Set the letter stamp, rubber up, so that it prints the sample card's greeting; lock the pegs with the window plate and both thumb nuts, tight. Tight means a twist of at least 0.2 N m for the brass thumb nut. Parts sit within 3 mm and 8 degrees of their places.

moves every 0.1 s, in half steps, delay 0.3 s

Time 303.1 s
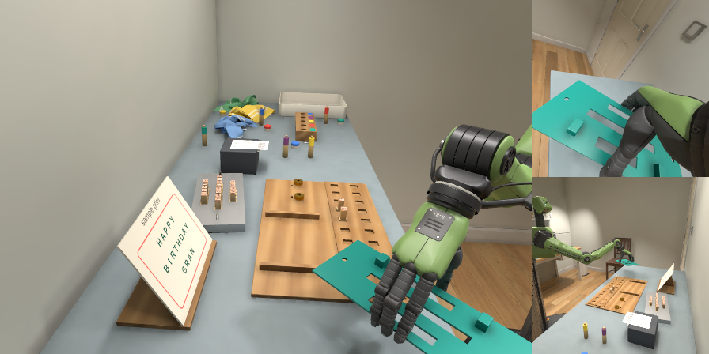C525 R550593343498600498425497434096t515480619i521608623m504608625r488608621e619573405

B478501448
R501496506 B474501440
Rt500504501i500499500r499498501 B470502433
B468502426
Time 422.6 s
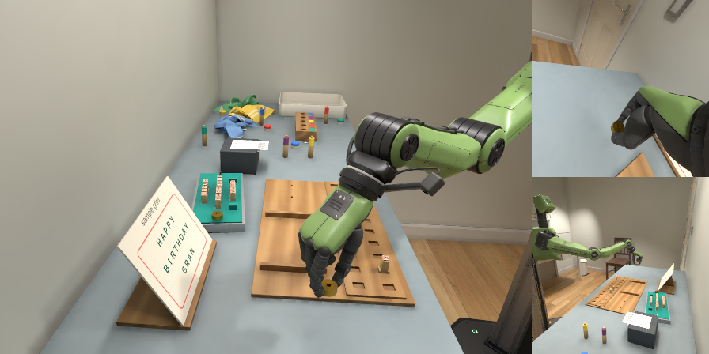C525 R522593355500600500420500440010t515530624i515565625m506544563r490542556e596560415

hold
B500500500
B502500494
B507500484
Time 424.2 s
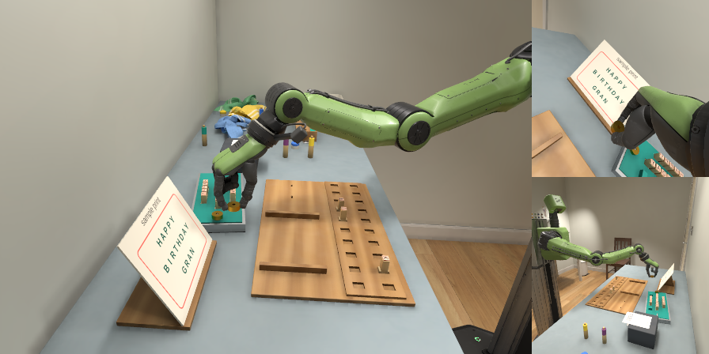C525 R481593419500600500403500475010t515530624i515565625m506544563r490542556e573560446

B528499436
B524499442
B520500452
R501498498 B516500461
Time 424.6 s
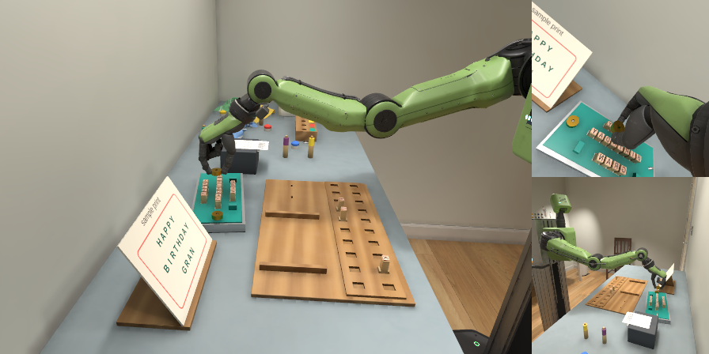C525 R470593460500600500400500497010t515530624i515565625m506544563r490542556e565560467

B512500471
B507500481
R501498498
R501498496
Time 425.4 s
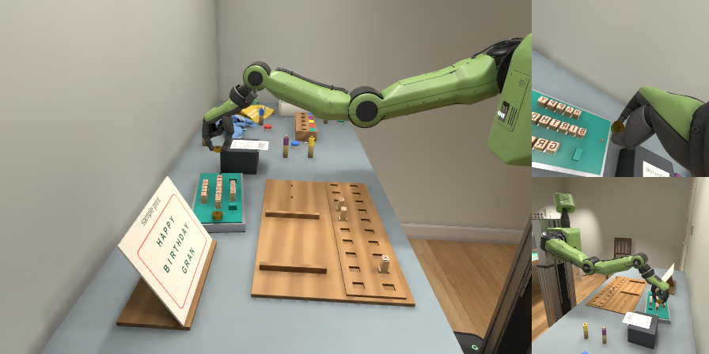C525 R468593494500600500401500514010t515530624i515565625m506544563r490542556e563560484

hold
hold
hold
hold
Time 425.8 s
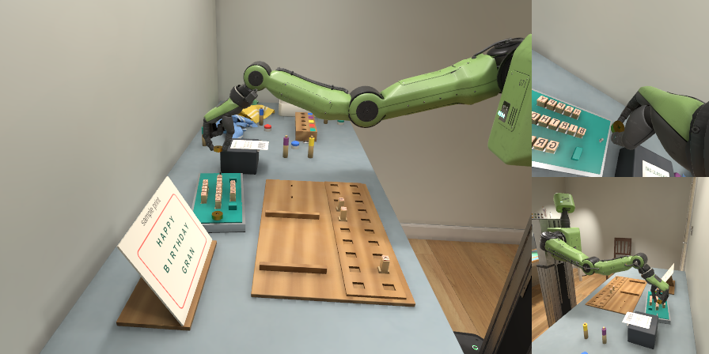C525 R468593494500600500401500514010t515530624i515565625m506544563r490542556e563560484

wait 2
R504526498502498501500
R505552496
R505562496502498501500
R501550498502498501500
R501538498
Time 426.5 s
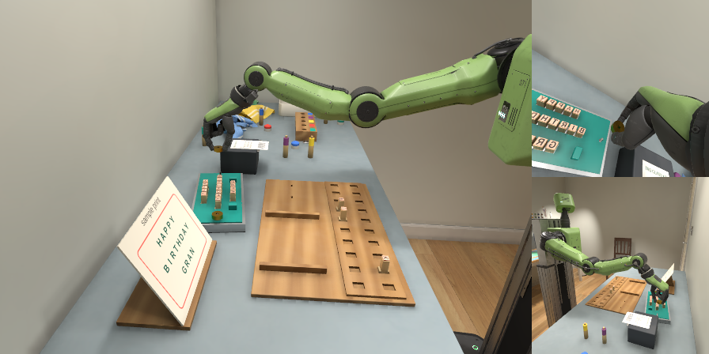C525 R468595494499600500401499514010t515530624i515565625m506544563r490542556e563561484

R501528498
R500516500
hold
R500498500
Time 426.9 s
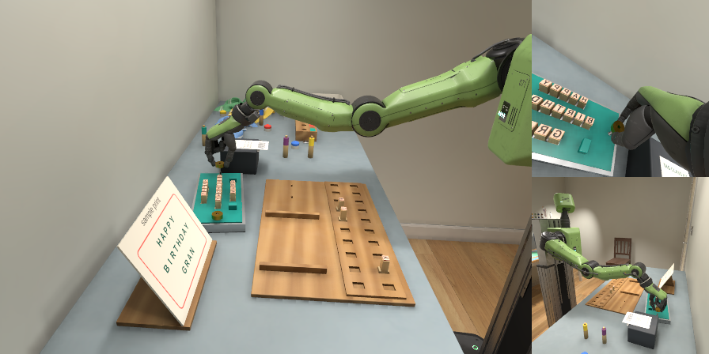C525 R469606494499600501401499513010t515530624i515565625m506544563r490542556e565566484

hold
hold
hold
hold
R502502501499502502500
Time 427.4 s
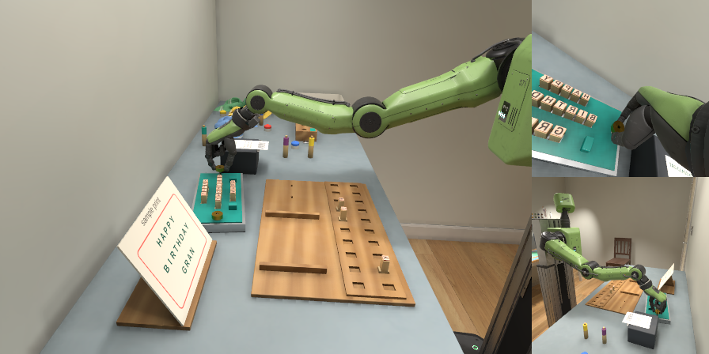C525 R469608494499600501401499513010t515530624i515565625m506544563r490542556e566567483

R500504503496506502500
R500506503
R500508500
hold
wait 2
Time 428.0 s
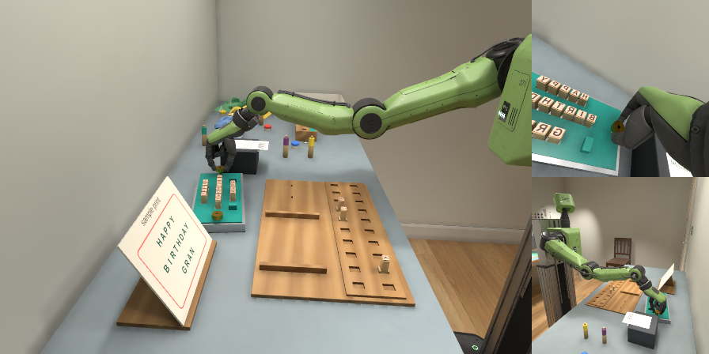C525 R469609494498600500401498515010t515530624i515565625m506544563r490542556e566568484

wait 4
R500502500497502500500
R500506500497504500500
R500506500497504500500
R500504500
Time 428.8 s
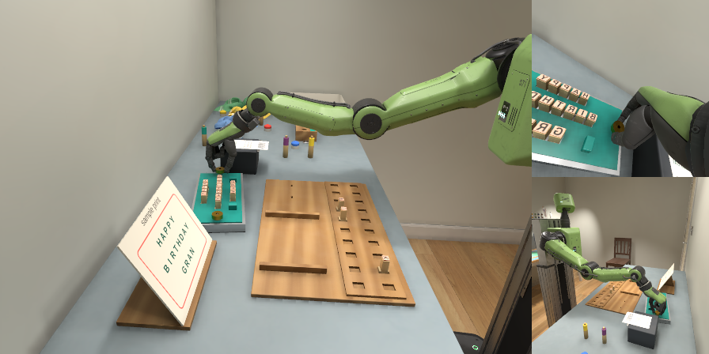C525 R469609494498600500401498515010t515530624i515565625m506544563r490542556e566568484

R500502500
hold
hold
hold
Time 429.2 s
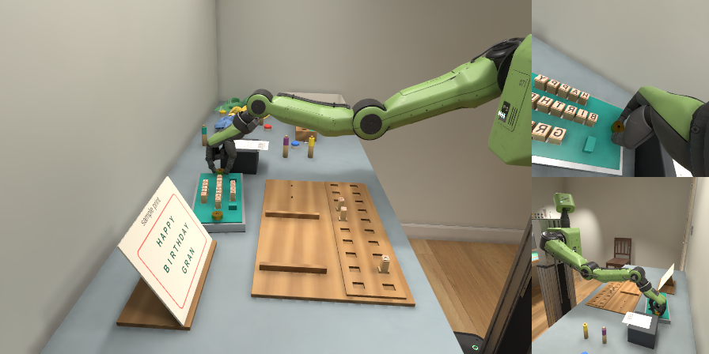C525 R469610494498600498402498518010t515530624i515565625m506544563r490542556e566568484

Rt501511497i502489497r500501500
Rt500504499i500496499r500501500
Rt500499500i500501500r500499500
Rt500498500i500502500r500499500
Rt500497500i500503500
Rt500496500i500504500
Rt500488500i500511500m500499505r500499504
Ri500508500m500499506r500499505
Rm500501507r500499505
Rm500500506r500499506
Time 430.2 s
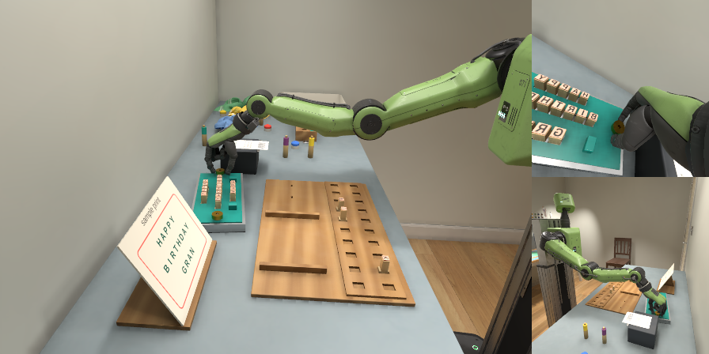C525 R469611494498600498402498518017t515525624i515570626m506544563r490542556e566568484

Rm500500505
hold
hold
Rm500500501
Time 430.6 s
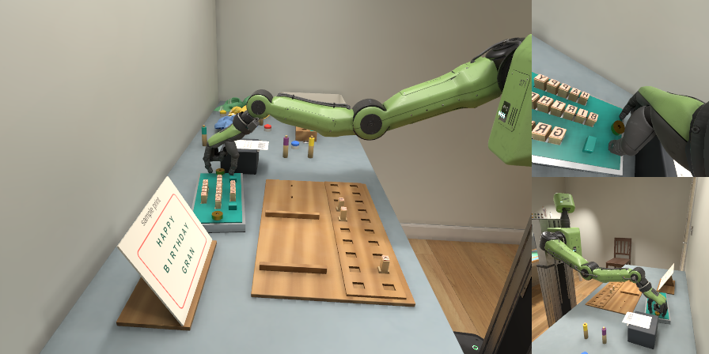C525 R469611494498600498402498518030t515516624i515577626m506544572r490540564e566568484

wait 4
R515498497
R529496495
R529496502502500501500
R517496511503500500500
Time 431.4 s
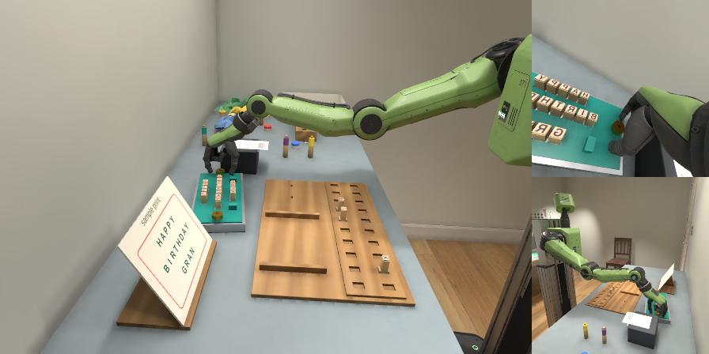C525 R469611494498600498402498518030t515516624i515577626m506543574r490540565e566568484

R515500514
R519500512i500494499
R524500506501500498500i501492499
R524500498i501491499
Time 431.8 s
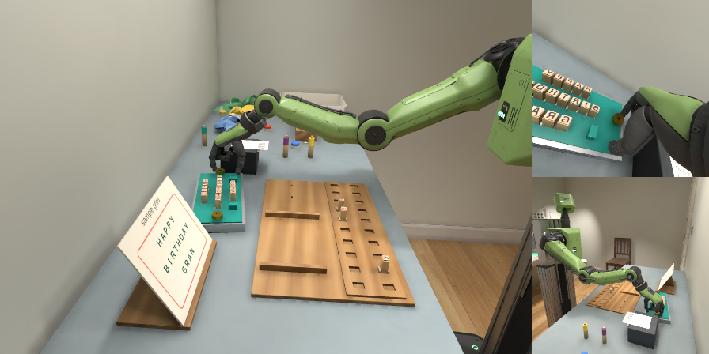C525 R473610495497600499402498517032t515516624i515583626m506544574r490540565e570575484

R520500490i502491500
R516500482497500500500i502492500
R510500477i502494500
R504502475497498500500
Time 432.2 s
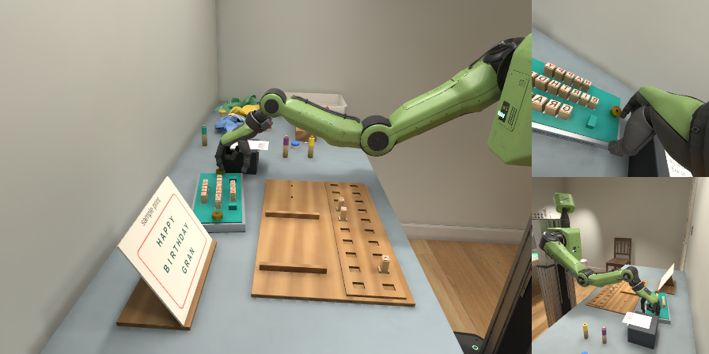C525 R478610496498600500402498518031t515516624i514579625m506544574r490540565e573579484

R496502476497498500500i501500500
R490502480497500500500i500502500
R485498486497500500500i500504501
R483500489497500500500i499506501
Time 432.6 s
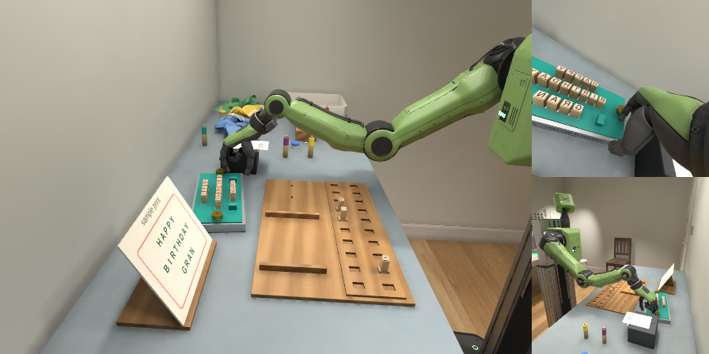C525 R480610492497600498402498517027t515516624i516572625m506544574r490540565e575582483

R478500496i499507501
R478500503i499509501
R479500511i498511501
R483500519503500500500i498512501
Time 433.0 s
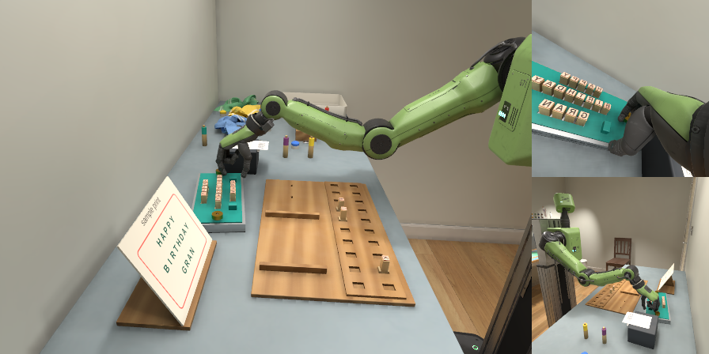C525 R477610489497600496402498517026t515516624i516570625m506544574r490540565e573581481

R489500524i498511500
R495500529503502500500i498507499
R503500525503502500500i498502499
R508500519503500500500i499498500
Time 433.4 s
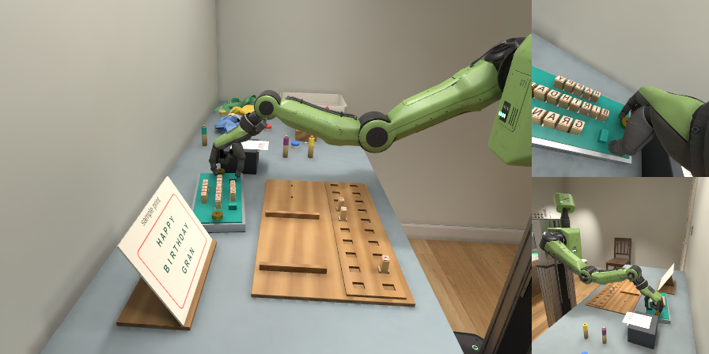C525 R473610490498600497401498517031t515516624i516580626m506544574r490540565e570576481

R515500514503500500500i500495500
R517500511i501493500
R519500505i501493500
R521500499500500500500i502492500
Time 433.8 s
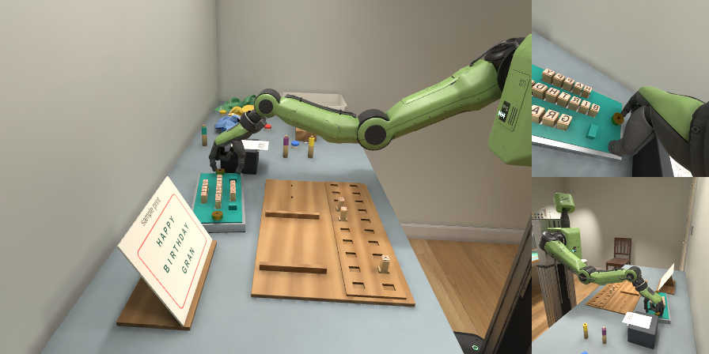C525 R474610495498600499402498517033t515516624i514584625m506544574r490540565e570575484

R520500490i502492500
R518500483i502491500
R510500477497498500500i502493500
R504502472
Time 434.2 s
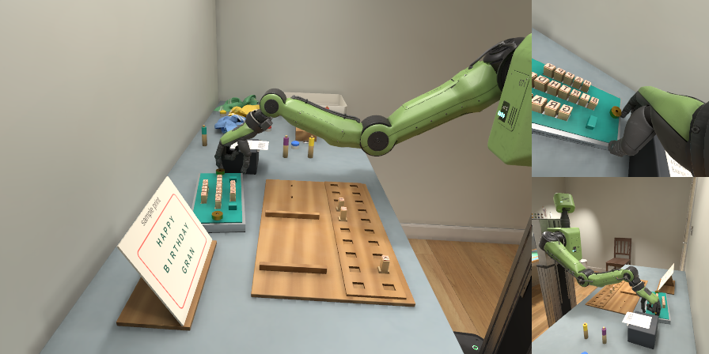C525 R478610496498600500402498518032t515516624i514581625m506544574r490540565e573579484

R495502474496498499500
R491502478496500499500i501502500
R485500483497500500500i500504500
R483500489i500506500
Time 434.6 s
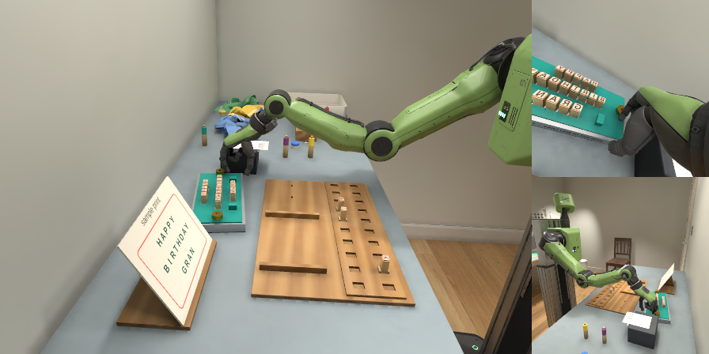C525 R480610492497600498402498517027t515516624i516571625m506544574r490540565e575582483

R478500496i499507501
R479500501i499509501
R480500510i498511501
R481500518i498512501
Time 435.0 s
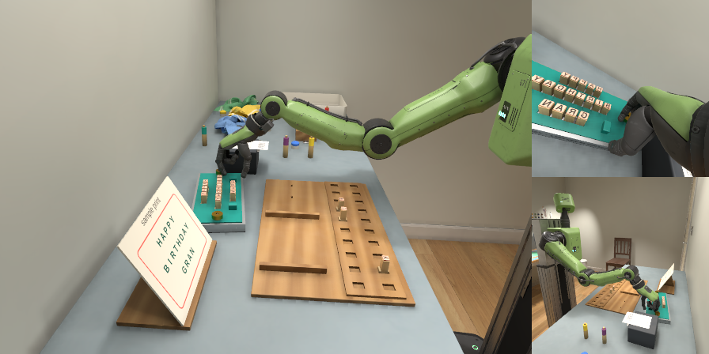C525 R477610489498600496401498517026t515516624i517570624m506544574r490540565e573580481

R487500523503502500500i498511500
R496500528i498507500
R503500525504500501500i498502500
R508500519504500501500i499498500
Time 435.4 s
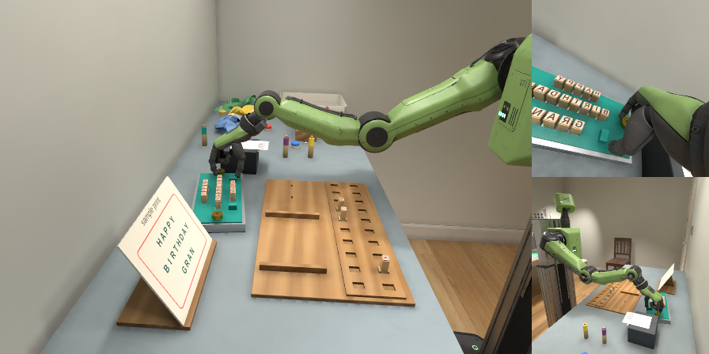C525 R473610490498600496401498517031t515516624i516580626m506544574r490540565e570576481

R515500514i500494500
R517500511i501494500
R519500505501500498500i501493500
R522500497i501493500
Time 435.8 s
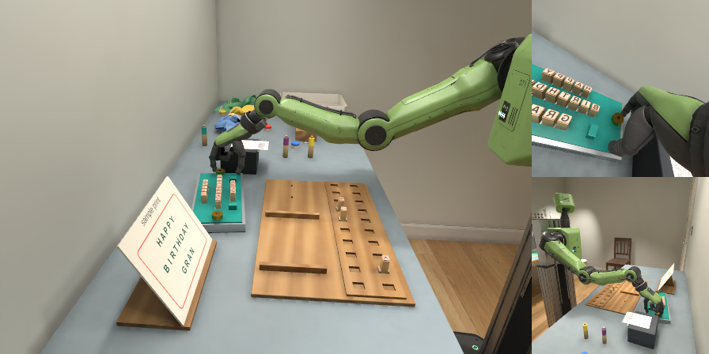C525 R474610495497600499402498517033t515516624i514584626m506544574r490540565e570575484

R520500490i502492499
R517500485497500500500i502491499
R510500477
R505500474497498500500i502496500
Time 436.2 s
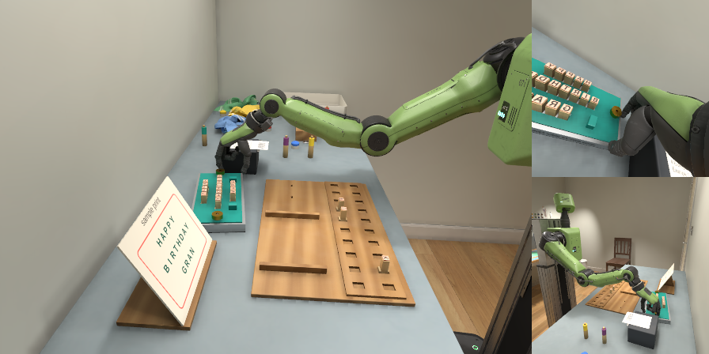C525 R478610496498600500402498518032t515516624i513581626m506544574r490540565e573579484

R495502474497498500500
R490502477496498499500i501501501
R485500483i501504501
R481500488497500500500i500506501
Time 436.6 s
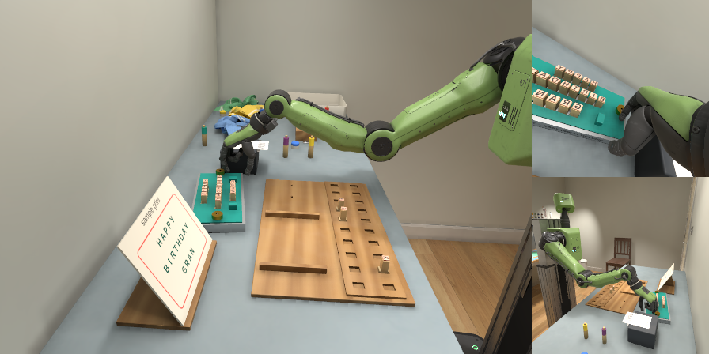C525 R480610492497600498402498518027t515516624i516572625m506544574r490540565e575583483

R479500494i500508501
R478500503i499509501
R479500511502500501500i498510501
R482500517i498511500
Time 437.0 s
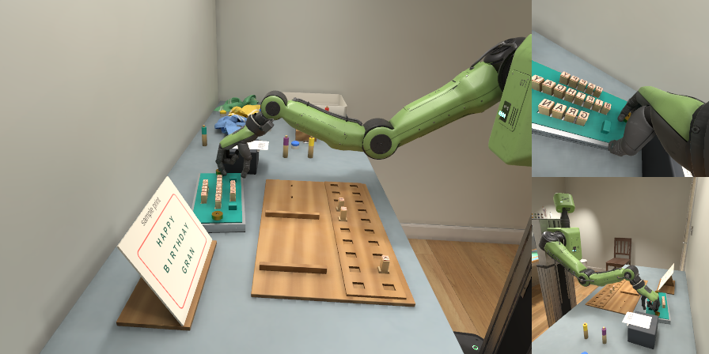C525 R477610489497600496402498517026t515516624i517570625m506544574r490540565e573580481

R487500523503502500500i497510500
R495500526503502500500
R503500525503502500500i498501500
R510500520503500500500i500498500
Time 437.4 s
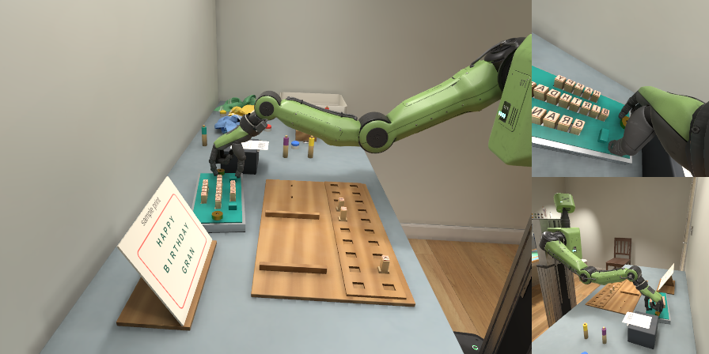C525 R473611490497600496401498517031t515516624i516580626m506544574r490540565e570576481

R513500515503500500500i500495500
R517500511503500500500i501494500
R519500505i501493500
R522500497i501493499
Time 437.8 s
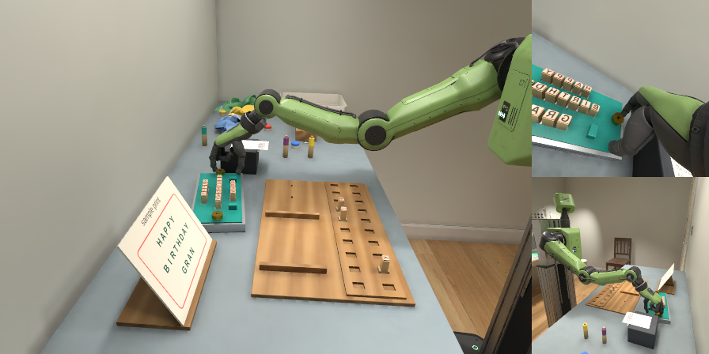C525 R474610495498600499402498518033t515516624i514584626m506544574r490540565e570575484

R520500490i501492499
R518500483498500499500i502492499
R510500477497498500500
R502500474497498500500i502496500
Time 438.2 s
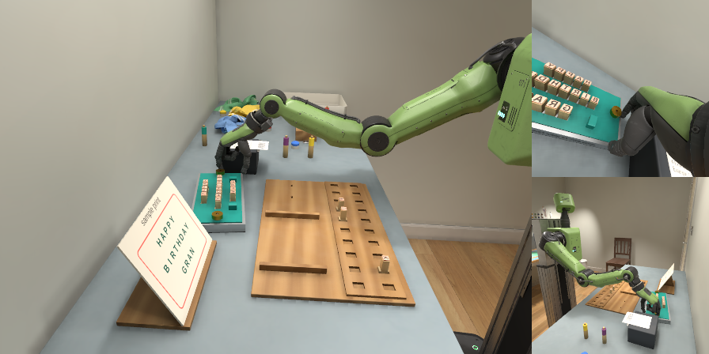C525 R478611496498600500402498518032t515516624i513581625m506544574r490540565e573580484

R495500474497498500500i502499501
R490502477496500499500i501502501
R485502483497500500500i500504501
R481500488497500500500i500506501
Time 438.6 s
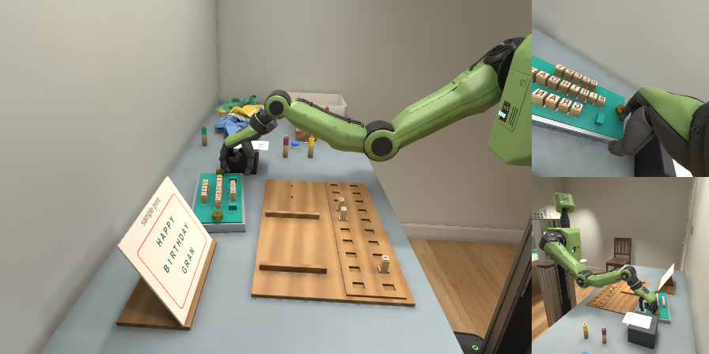C525 R480610493497600498402498518027t515516624i515572624m506544574r490540565e575583483

R479500494i500508501
R476500502i499510501
R477500510502500501500i498511501
R482500517i498512501
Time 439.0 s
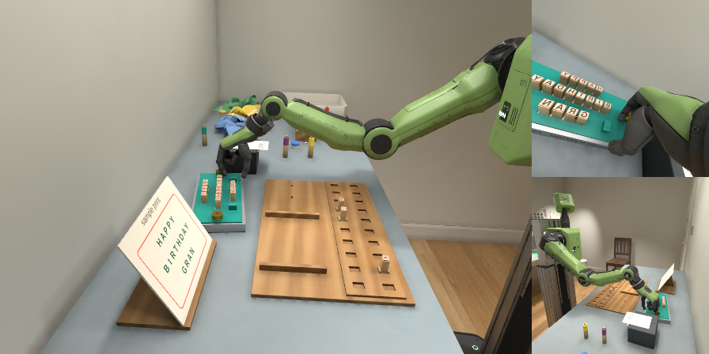C525 R477610489497600496402498517026t515516624i516570625m506544574r490540565e573581481

R491500515i498510500
hold
Ri498501499
R500500503500500500500i499498500
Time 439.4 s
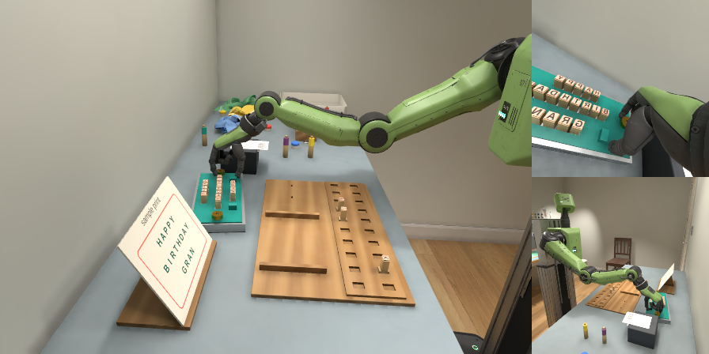C525 R473611490497600496401498517032t515516624i516581626m506544574r490540565e570576481

Ri499496500
Ri500495500
R502500501i500495500
Ri500494499
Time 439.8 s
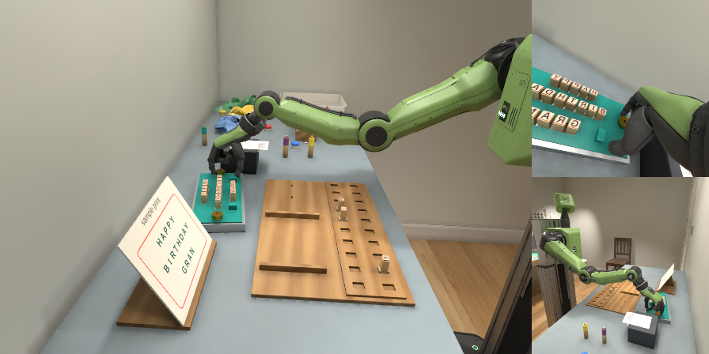C525 R473611491497600497402498517033t515516624i514584626m506544574r490540565e570576482

Ri500493499
Ri500492499
R502498507
R501498516503500500500i500491500
R504500521i501491500
R509500522503500500500i500491500
R515500519503500500500i500490499
R520500513
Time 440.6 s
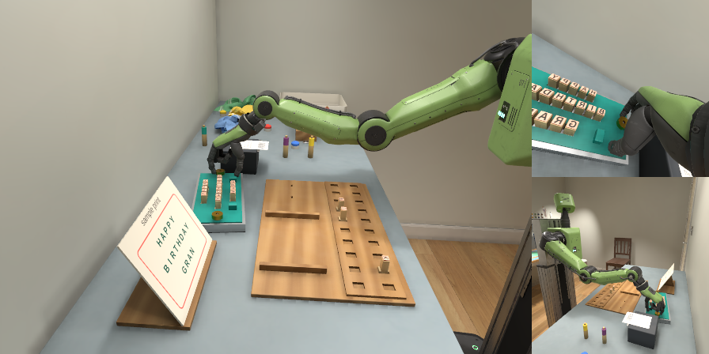C525 R472611492497600497402498517032t515516624i515581625m506544574r490540565e570575482

R524500506501500498500i501489499
R524500498i502490499
R523500490498500499500
R518500483
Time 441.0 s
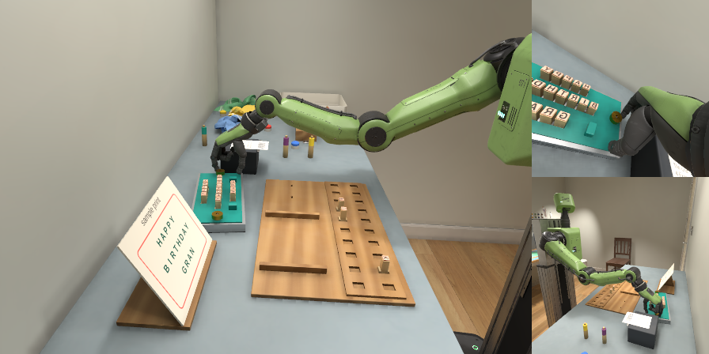C525 R474611496497600500402497518031t515516624i514580625m506544574r490540565e571577484

R510502480497500500500i501499500
R505502481497500500500i500503501
R500500480497500500500i499506501
R494500478497498500500i499508501
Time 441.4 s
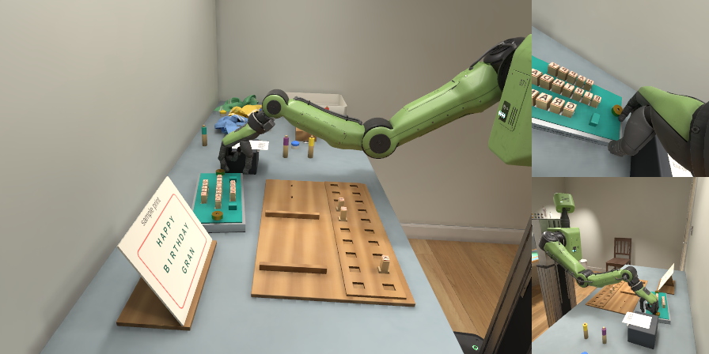C525 R479610495498600499402498518026t515516624i515570624m506543574r490540565e574581484

R486500482497498500500i499508501
R481502488497500500500i500509501
R478502496i500510501
R476500502i500512501
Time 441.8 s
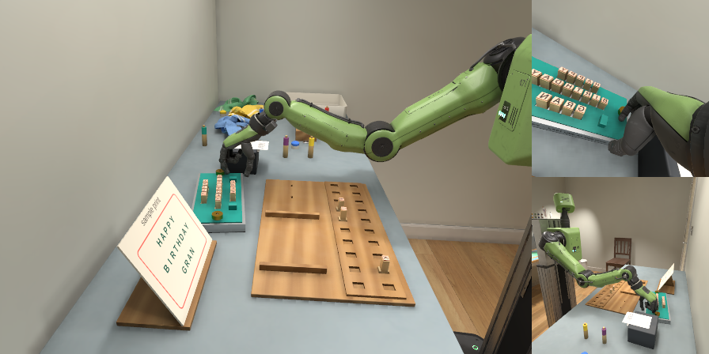C525 R479611491497600497402498517027t515516624i515572625m506543574r490540565e575582482

R475500509i499514500
R479502517503500500500i498513500
R487500523i498509499
R494498524503502500500i498503500
